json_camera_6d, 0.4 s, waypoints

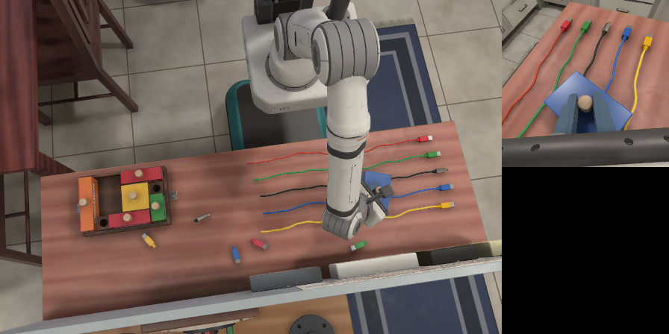R 329 61 1049, 60 -24 77, 58 79 -20, 18. Camera 1099, 0 -24 -97
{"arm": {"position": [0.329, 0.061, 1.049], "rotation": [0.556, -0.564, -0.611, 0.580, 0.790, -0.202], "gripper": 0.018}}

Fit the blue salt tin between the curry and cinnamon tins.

{"arm": {"position": [0.328, 0.058, 1.038], "rotation": [0.557, -0.562, -0.612, 0.576, 0.792, -0.202], "gripper": 0.000}}
